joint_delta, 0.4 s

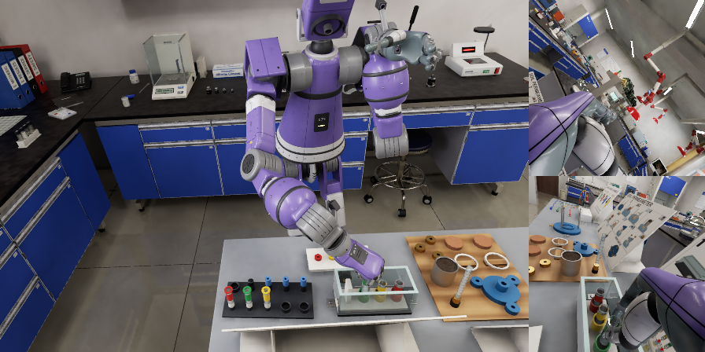R joints 62 16 -33 58 65 -70 -26, 583 -65 963, -16 21 -96, 70 71 4, 6, tips 15 31 124, 15 61 126, 7 45 63, -10 43 56. L joints 68 -11 -21 133 -11 -97 100, 456 3 1468, 67 -73 7, -73 -68 -4, 96, tips 15 12 123, 21 -106 124, 4 -106 125, -13 -107 122. Torso joints 523. Base. Camera 1079 -380 1670, -81 13 -58, 20 98 -7

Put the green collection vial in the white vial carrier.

R494496500487500511487494t501513496i502487496m500499501r500500500 B500500500
